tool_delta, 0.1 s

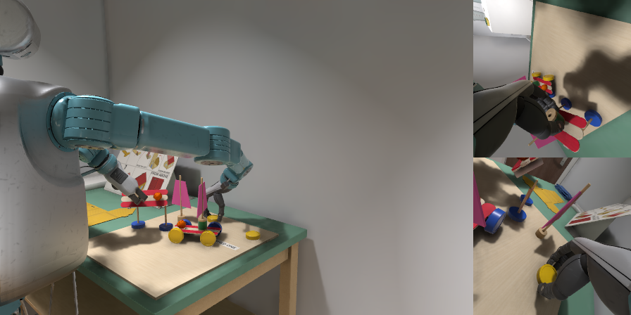R -82 438 1200, 0 100 0, -82 0 58, 39, tips 15 19 124, 22 72 126, 3 73 126. L -318 331 1072, 8 66 75, -84 -36 41, 18, tips 15 -28 124, 22 -60 124, 4 -63 125. Base. Camera 462, 0 18 98, 100 0 0

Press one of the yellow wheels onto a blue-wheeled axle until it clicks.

R500500501500500500485t501517497i499488498m500494499 L493502509494486511485t501486496i499506498m501505498 B500500500
